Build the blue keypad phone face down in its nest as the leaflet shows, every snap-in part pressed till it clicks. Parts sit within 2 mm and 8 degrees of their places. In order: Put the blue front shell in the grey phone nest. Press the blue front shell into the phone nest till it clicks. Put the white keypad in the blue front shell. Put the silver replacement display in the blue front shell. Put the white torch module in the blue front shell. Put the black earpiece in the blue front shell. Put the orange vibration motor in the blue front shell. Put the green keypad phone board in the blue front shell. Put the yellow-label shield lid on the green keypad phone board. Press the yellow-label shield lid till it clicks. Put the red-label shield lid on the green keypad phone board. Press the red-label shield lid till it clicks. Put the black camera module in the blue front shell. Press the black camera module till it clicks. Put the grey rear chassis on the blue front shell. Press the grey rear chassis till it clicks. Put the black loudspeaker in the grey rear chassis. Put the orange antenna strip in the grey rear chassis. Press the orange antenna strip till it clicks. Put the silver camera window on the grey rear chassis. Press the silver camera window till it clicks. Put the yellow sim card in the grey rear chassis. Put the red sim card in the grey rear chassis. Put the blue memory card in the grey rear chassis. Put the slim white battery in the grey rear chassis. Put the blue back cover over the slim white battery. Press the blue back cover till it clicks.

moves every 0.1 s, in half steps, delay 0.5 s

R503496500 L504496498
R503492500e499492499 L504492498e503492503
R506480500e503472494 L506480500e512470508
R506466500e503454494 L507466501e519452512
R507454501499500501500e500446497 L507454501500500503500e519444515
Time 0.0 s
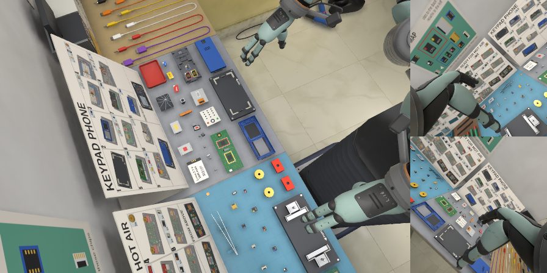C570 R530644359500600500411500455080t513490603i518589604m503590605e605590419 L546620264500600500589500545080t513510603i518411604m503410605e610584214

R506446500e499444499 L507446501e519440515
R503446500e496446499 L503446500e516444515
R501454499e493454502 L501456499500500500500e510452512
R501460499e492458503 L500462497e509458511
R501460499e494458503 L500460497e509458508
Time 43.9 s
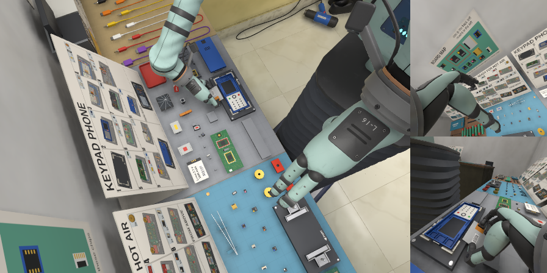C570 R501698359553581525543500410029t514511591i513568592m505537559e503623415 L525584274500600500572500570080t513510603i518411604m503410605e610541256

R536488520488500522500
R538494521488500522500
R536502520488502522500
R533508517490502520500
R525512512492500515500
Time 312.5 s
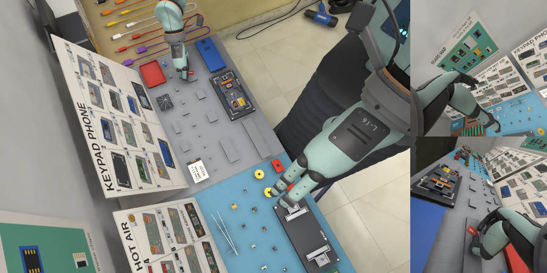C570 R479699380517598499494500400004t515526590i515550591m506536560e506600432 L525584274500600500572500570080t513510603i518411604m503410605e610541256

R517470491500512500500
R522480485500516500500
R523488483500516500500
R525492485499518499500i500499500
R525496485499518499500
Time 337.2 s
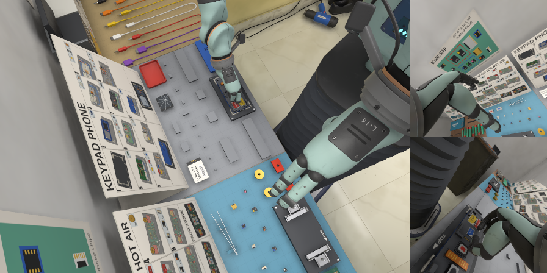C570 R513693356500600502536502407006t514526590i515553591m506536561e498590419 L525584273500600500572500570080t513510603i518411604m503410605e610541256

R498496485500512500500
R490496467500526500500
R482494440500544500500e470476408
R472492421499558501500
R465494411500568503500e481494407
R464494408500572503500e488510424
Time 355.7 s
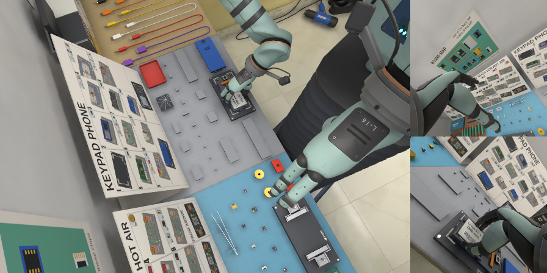C570 R517692354500600500409500459039t513514604i518565605m503566605e495607407 L525584273500600500572500570080t513510603i518411604m503410605e610541256

R463494472500500500500
R457496467
R447506460e493488478
R443514456500498500500e493492469
R462524468e496508475
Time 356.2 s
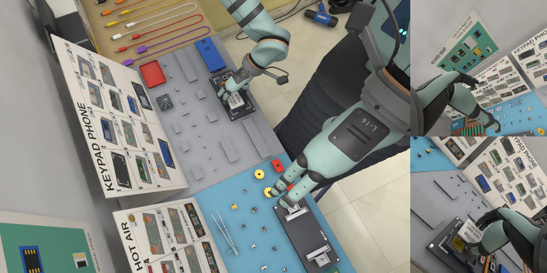C570 R514688351500600500409500459039t513514604i518565605m503566605e494603407 L525584273500600500572500570080t513510603i518411604m503410605e610541256

R485528487e499518483
R497516497
hold
R504498501
hold
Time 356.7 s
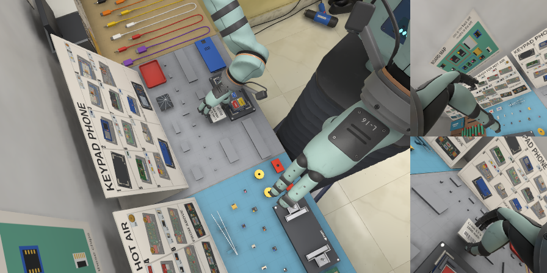C570 R500691341500600501409500459039t513514604i518565605m503566605e493600402 L525584273500600500572500570080t513510603i518411604m503410605e610541256

hold
R503498500
R501502501
R501504501
R503502500t500507499i500495499
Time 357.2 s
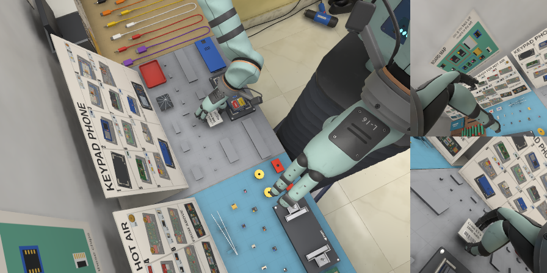C570 R499694340500600500409500459039t513514604i518565605m503566605e492602400 L525584274500600500572500570080t513510603i518411604m503410605e610541256

Rt500502500i500498500m500499500
Rt500499500i500501500m500501500
Rt500499500i500501500m500502500
Rt500498500i500502500m500502500
Rt500498500i500502500m500503500
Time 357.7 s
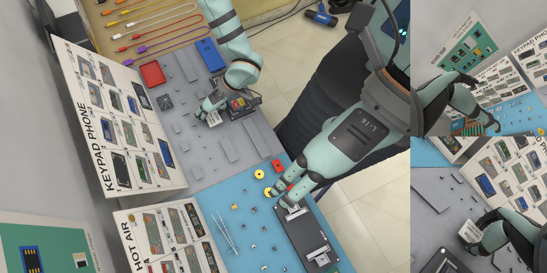C570 R499696340500600500409500459039t513514604i518565605m503566605e493603399 L525584273500600500572500570080t513510603i518411604m503410605e610541256

Rt500497500i500503500
hold
hold
hold
R503498500
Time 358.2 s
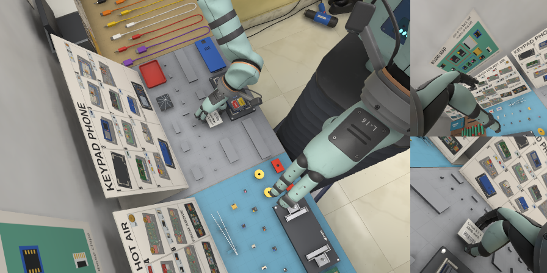C570 R499696340500600500409500459043t512512604i518567605m503568605e493603399 L525584273500600500572500570080t513510603i518411604m503410605e610541256

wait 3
R503486500
R503474503
R507466507
R515466516
R524476530499496501500
R535488542497490503500e507492534
R541494553493470510500e512490549
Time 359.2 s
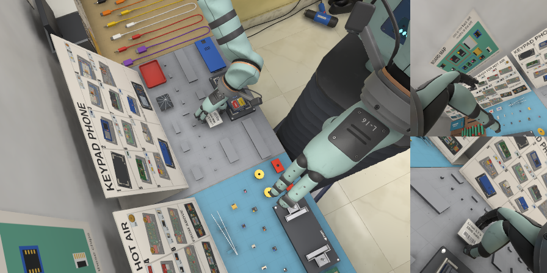C570 R499695340500600500409500459048t512509604i518570605m503570605e493603400 L525584273500600500572500570080t513510603i518411604m503410605e610541256

R545494557490450517500
R544492553485440519500
R538492548482440516500
R530494538484452512500
R520496526489466506500
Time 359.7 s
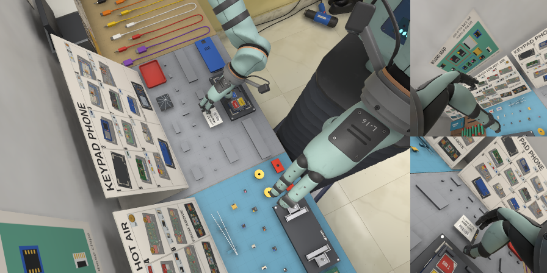C570 R504688348498600498412497452048t512509604i518570605m503570605e495598410 L525584273500600500572500570080t513510603i518411604m503410605e610541256

R510498512494482503500e503486511
R504498504
hold
hold
Ri500501500
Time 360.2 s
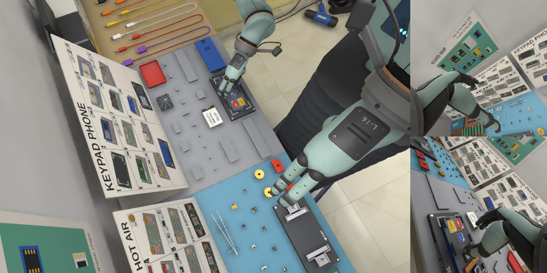C570 R513687359487598482444478420048t512509604i518570605m503570605e500594424 L525584274500600500572500570080t513510603i518411604m503410605e610541256

Rt513506501i500509499m500504501
Rt536525495i501524495m500515502
Rt545545481i503541484m500534497
Rt531558466i504538479m500548484
Rt499557463i503522485m500540480
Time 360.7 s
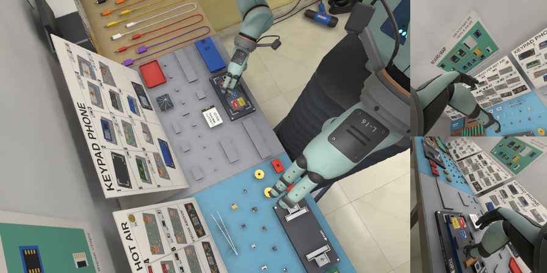C570 R514687361488597479451476417048t512509604i518570605m503570605e501593425 L525584273500600500572500570080t513510603i518411604m503410605e610541256

Rt488537474
Rt488516489i500505495m500505496
Rt494502500i497495506m500492506
Rt497490507i492470520m500460517
Rt491478511i493441524m501425501
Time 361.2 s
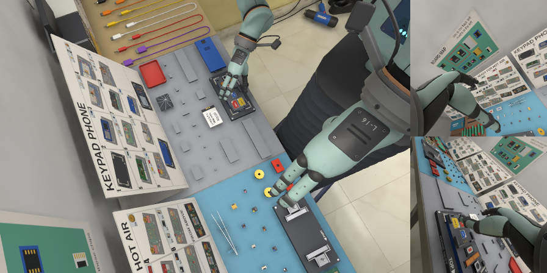C570 R514687361488597479450476417045t561550588i521609592m503605603e501593425 L525584273500600500572500570080t513510603i518411604m503410605e610541256

Rt482467507i495437513m502427472
Rt473462497i499452501m501454461
Rt480473495i501476497
Rt488485497i501490498m501497490
Rt495495498i501495499m500499495
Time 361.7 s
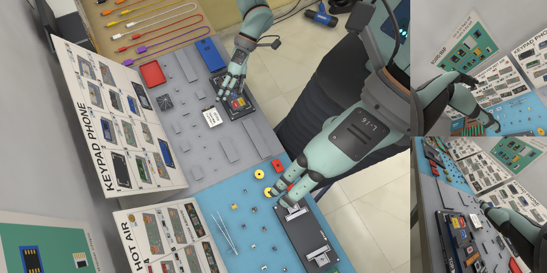C570 R514687361488597479450476417015t548583566i518609593m503611599e501593425 L525584274500600500572500570080t513510603i518411604m503410605e610541256

R503498500i500497499m500500496
R503506500t499499499i500498499
R503514500t499499499
R503516500t499499499
R503514500
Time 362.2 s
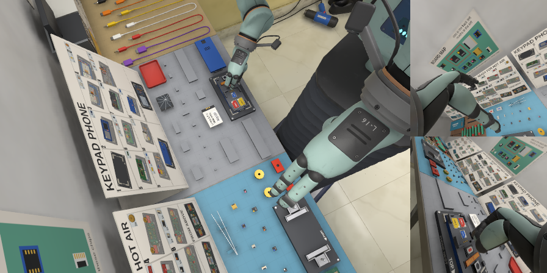C570 R514687361488597479450476417000t521540569i514544606m505537566e501593425 L525584273500600500572500570080t513510603i518411604m503410605e610541256

R503510500t499500500i500501500
R503506500i500501500
Ri500501500
R503498500i500502501
R504498498
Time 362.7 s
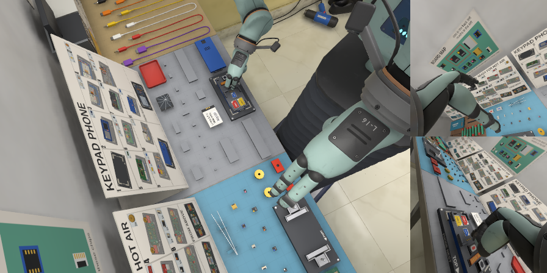C570 R514690361488597479450476417000t519537568i515539604m505537563e500595424 L525584273500600500572500570080t513510603i518411604m503410605e610541256

Ri500501500
R503498497i499501500
R504496496
hold
R504498498
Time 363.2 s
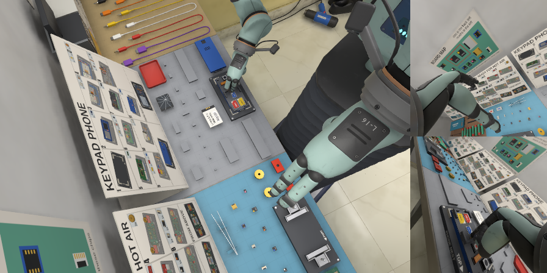C570 R514692361488597479450476417000t518537568i515538604m505537563e500597423 L525584274500600500572500570080t513510603i518411604m503410605e610541256

R503498497
R503496497
R504496498
hold
R503494500
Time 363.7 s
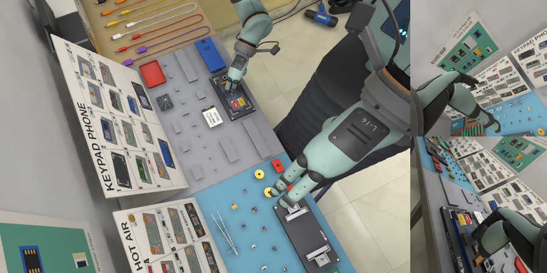C570 R514692360488597479450476417000t518537568i515540604m505537563e500598423 L525584273500600500572500570080t513510603i518411604m503410605e610541256

R501490501
hold
hold
hold
R500490494503504500500
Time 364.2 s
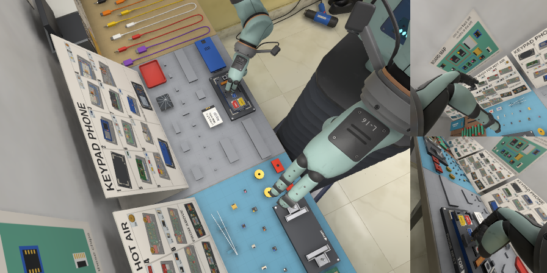C570 R515692360488597479450476417000t518537568i515540604m505537563e500598422 L525584273500600500572500570080t513510603i518411604m503410605e610541256

R495484487504508498500
R489486482506514497500
R483492477507520495500
R482496473508524494500e486506468
R479496467508526494500e484508458
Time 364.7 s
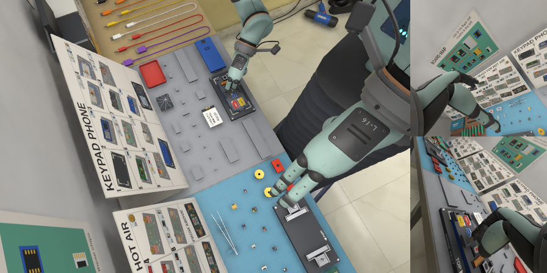C570 R514691359488597480449476417000t518537568i515540604m505537563e500597423 L525584274500600500572500570080t513510603i518411604m503410605e610541256

R470496459511536491500
R464496451512544490500
R465498452511540488500
R470498459509534490500
R477500469507528493500e489504455
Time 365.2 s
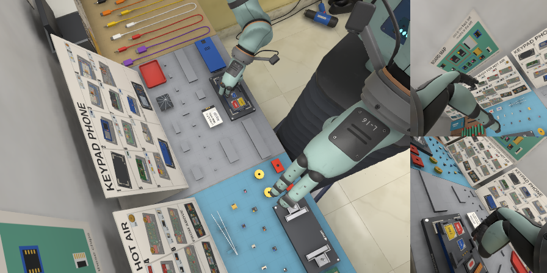C570 R510690354489599487435483426000t518537568i515540604m505537563e498597419 L525584274500600500572500570080t513510603i518411604m503410605e610541256

R485504478504522493500e493502464
R492502488
hold
hold
R503496500500500500500
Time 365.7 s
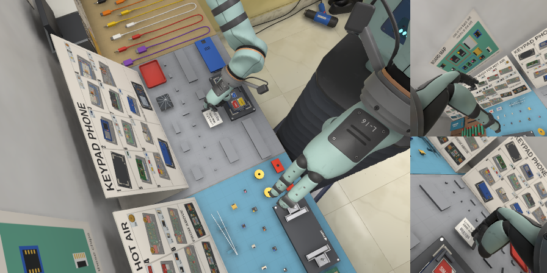C570 R500690343498600499412498452000t518537568i515540604m505537563e493599405 L525584273500600500572500570080t513510603i518411604m503410605e610541256

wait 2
Rt500500506i499507502m500500503
Rt498493524i500518504m500502517
Rt496473535i501535503m499519535
Rt496457528i502539499m498546537
Rt497462513i504527497m499544524
Rt499476500i503515497m500530507
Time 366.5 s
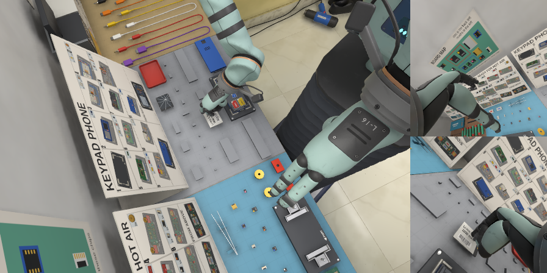C570 R499691340501600500409501458000t518537568i515540604m505537563e492600401 L525584273500600500572500570080t513510603i518411604m503410605e610541256

Rt499490498i502508498m500515500
Rm500508499
hold
hold
R501500501t500505501i500494501m500494500
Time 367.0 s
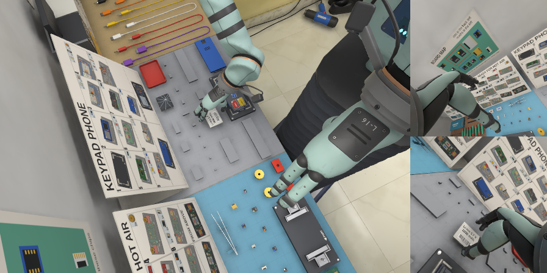C570 R499691340501600500409501458072t513496605i517583606m503579606e492600401 L525584274500600500572500570080t513510603i518411604m503410605e610541256

R501502501t500511501i500489501m500488500
R503504500t500515501i500489500m500488500
R503504500500498503500t500512500m500488500
R503504500t500504500i500493499m500495500
R503504500t500504500i500496500m500495500
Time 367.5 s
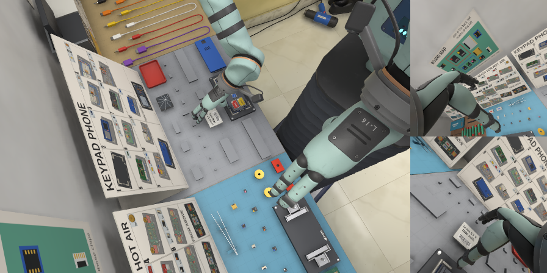C570 R499691340501600500409501458080t512490603i518588605m503589605e492600401 L525584273500600500572500570080t513510603i518411604m503410605e610541256

R503504500i500499500m500499500
R503506500t500507500i500499500m500498500
R503508500t500499500i500501500m501500500
R503506500t500503500i500496500m500498500
R501504501t500499500i500499500m500499500
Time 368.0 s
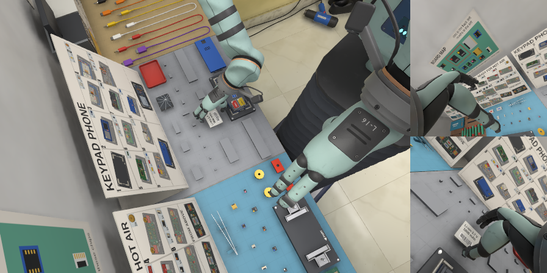C570 R498693340500600500410500457055t513505605i518572605m503573605e493601400 L525584273500600500572500570080t513510603i518411604m503410605e610541256

R501502501i500499500
R503500500
hold
hold
Rt500502500i500498500m500497500
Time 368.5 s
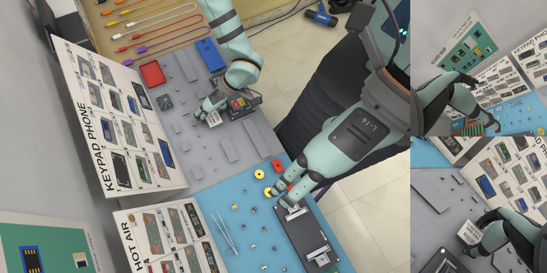C570 R498695340500600500410500457050t513509605i518571605m504571605e493603400 L525584273500600500572500570080t513510603i518411604m503410605e610541256

Rt500504500i500495500m500495500
Rt500504500m500495500
Rt500504500i500495500m500495500
Rt500504500i500495500m500495500
Rt500501500i500499500m500499500
Rt500506499i500497499
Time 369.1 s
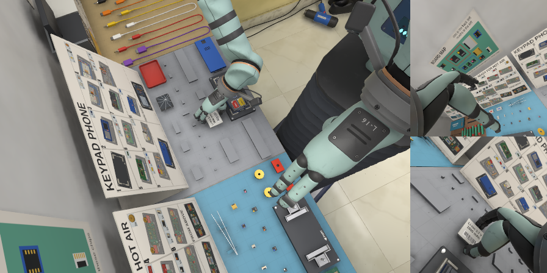C570 R498696340500600500410500457047t513509605i518569605m504569605e493604400 L525584273500600500572500570080t513510603i518411604m503410605e610541256

Rt501510498i500495499m500498499
Rt501511498i500494499m500497499
Rt501512499i500492499m500495499
hold
Rt500511499
hold
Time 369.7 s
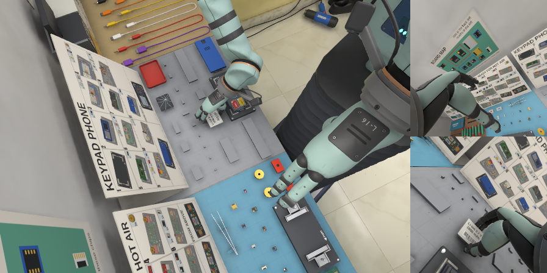C570 R498696340500600500410500457040t513512605i518564605m504565606e493604400 L525584273500600500572500570080t513510603i518411604m503410605e610541256

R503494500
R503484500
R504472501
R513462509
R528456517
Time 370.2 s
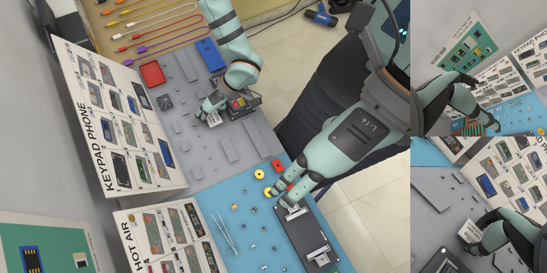C570 R498696340500600500410500457038t513513605i518564605m503564605e493604400 L525584273500600500572500570080t513510603i518411604m503410605e610541256

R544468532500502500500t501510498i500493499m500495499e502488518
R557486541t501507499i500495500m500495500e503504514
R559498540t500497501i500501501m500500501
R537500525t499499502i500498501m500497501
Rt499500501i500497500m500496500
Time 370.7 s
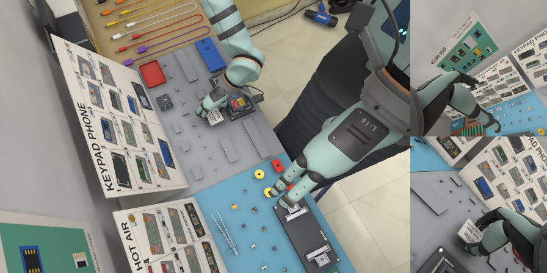C570 R499691341500600500410500457034t513516604i518561605m503563605e493601402 L525584273500600500572500570080t513510603i518411604m503410605e610541256

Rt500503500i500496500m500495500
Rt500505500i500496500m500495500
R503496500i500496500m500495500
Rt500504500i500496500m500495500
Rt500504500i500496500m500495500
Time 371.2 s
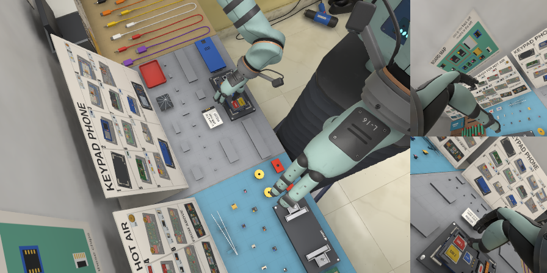C570 R511687350499600500409499458021t513523604i518555605m504558605e494601406 L525584274500600500572500570080t513510603i518411604m503410605e610541256

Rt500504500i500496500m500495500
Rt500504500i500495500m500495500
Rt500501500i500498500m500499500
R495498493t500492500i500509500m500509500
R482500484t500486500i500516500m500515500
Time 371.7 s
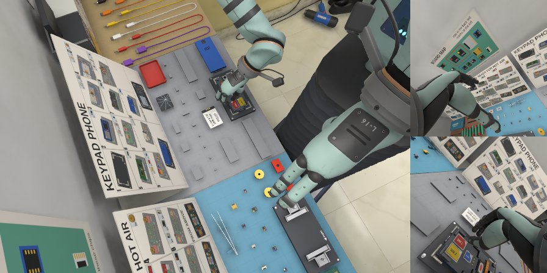C570 R511687350500600500409500458008t513529604i518549605m504550605e494601406 L525584273500600500572500570080t513510603i518411604m503410605e610541256

R472500474500498500500t500482500i500519500m500517500
R464500468t500483500i500518500m500517500
R464502468m500512500
R469502472e495492479
R476506478500498500500t500497500
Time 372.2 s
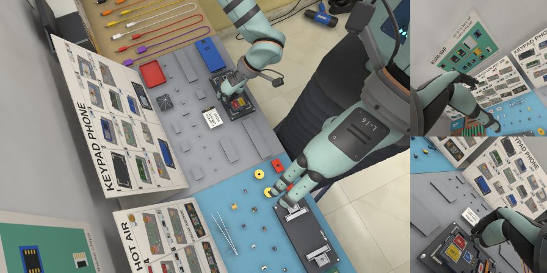C570 R511688349500600500409500458003t513531605i518546605m504547605e494601406 L525584274500600500572500570080t513510603i518411604m503410605e610541256

R484510485
R491506492
R497500497499500501500
hold
R503496500
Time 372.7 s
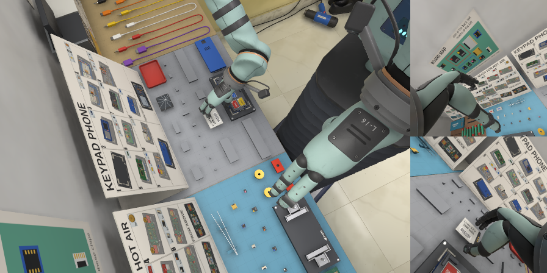C570 R501689342500600500410500457047t513510605i518570605m503570605e493599402 L525584273500600500572500570080t513510603i518411604m503410605e610541256

hold
R503502500
R504510501
R504512501
R503510500
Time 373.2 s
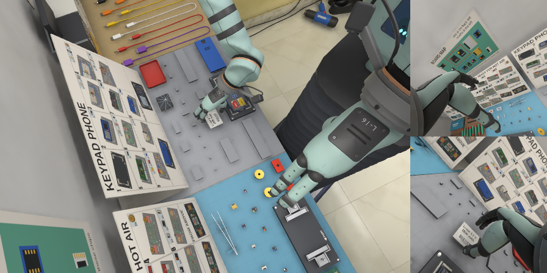C570 R498691339500600500410500456049t513508605i518570605m503570605e492600400 L525584274500600500572500570080t513510603i518411604m503410605e610541256

R503508500
R503506500
R503504500
R503502500
R503500500
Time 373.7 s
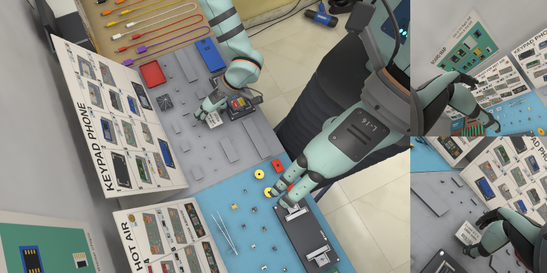C570 R499694339500600500410500457049t513508605i518570605m503570605e492602400 L525584273500600500572500570080t513510603i518411604m503410605e610541256

hold
Rt500501500i500499500m500499500
Rt500505500i500495500m500495500
hold
Rt500505500i500495500m500495500
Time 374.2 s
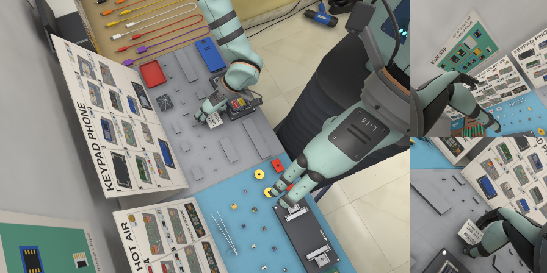C570 R499696339500600500410500457049t513508605i518570605m503570605e493604399 L525584273500600500572500570080t513510603i518411604m503410605e610541256

R503498500t500504500i500495500m500495500
Rt500501500i500499500m500499500
Rt500505499i500497499m500499499
Rt500510499i500495499m500498499
Rt500512498i500494499m500497499
hold
Rt501511498i499493499m500495499
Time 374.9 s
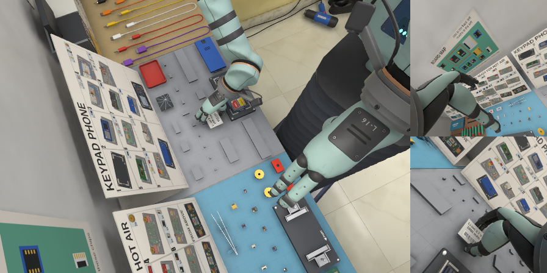C570 R499696339500600500410500456040t513512605i518565606m503565606e493604399 L525584273500600500572500570080t513510603i518411604m503410605e610541256

hold
Ri500492499
R503496500
R503488500
R503476500
R510464507
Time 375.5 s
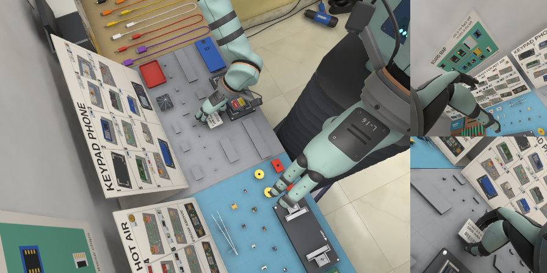C570 R499696339500600500410500456039t513514604i518565605m503565605e493604399 L525584273500600500572500570080t513510603i518411604m503410605e610541256

R522456517500502500500e498470514
R538464529
R556482540500502500500
R560494544
R556500543501504499500
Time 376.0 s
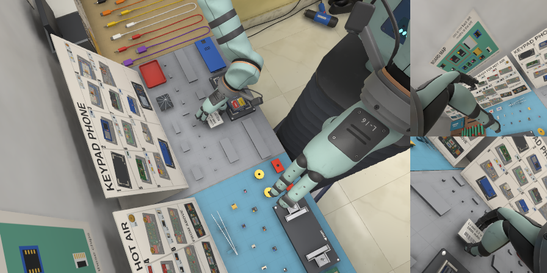C570 R499694339500600500410500456038t513513604i518564605m503564605e493602400 L525584273500600500572500570080t513510603i518411604m503410605e610541256

R546506536
R535514527e506524503
R522512515e503516494
hold
hold
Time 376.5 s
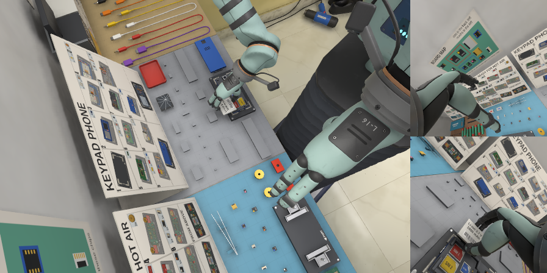C570 R511687349500600500409500458038t513513604i518564605m503564605e494602407 L525584274500600500572500570080t513510603i518411604m503410605e610541256

hold
R503498500500500497500
R501498499498500493500
R501498499498500493500
R501498499498500493500
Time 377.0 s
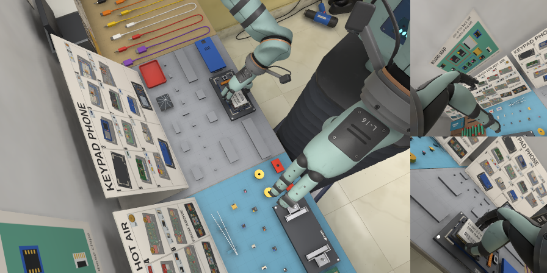C570 R517690354500600500409500459038t513513604i518564605m503564605e495605407 L525584273500600500572500570080t513510603i518411604m503410605e610541256

hold
R501498501
R501500501
R503500500
R503498500
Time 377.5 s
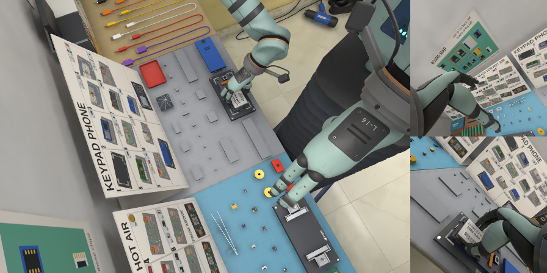C570 R517690354504600499409504459038t513513604i518564605m503564605e495604408 L525584274500600500572500570080t513510603i518411604m503410605e610541256

R500498500
R501498501500500503500
R503498500500500508500
R506500500502500510500
R506500500500500508500
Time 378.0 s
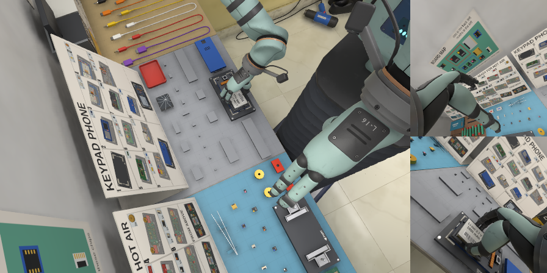C570 R517691354506600499409505459038t513513604i518564605m503564605e495603408 L525584273500600500572500570080t513510603i518411604m503410605e610541256

R503500500500500506500
R503502500t501509499i499495499m500497499
R504500501501500501500t500503500i500498500m500499500
R503498500t500499500i500501500m500501500
Rt500499500i500501500m500502500
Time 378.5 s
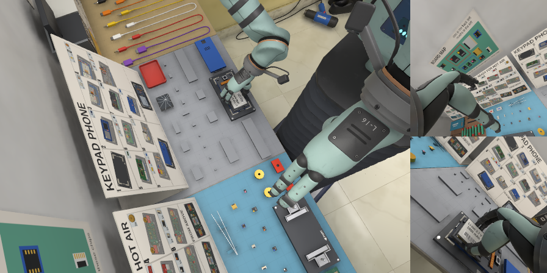C570 R517691354502600499409502459038t513513604i518564605m503564605e495606408 L525584274500600500572500570080t513510603i518411604m503410605e610541256

R503498500t500499500i500502500m500502500
Rt500498500i500503500m500503500
Rt500497500i500503500m500504500
Ri500503500m500505500
hold
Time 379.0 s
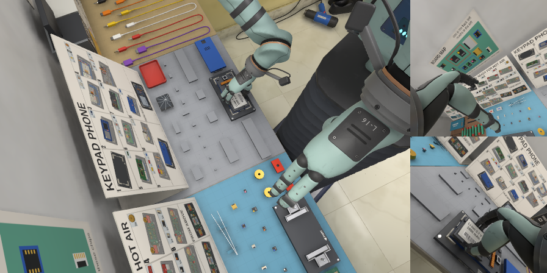C570 R517692354499600500409499459040t513512604i518565605m503565605e495608407 L525584274500600500572500570080t513510603i518411604m503410605e610541256

Rm500501500
R503494500i500501500
R503486500
R503480500
R503476500
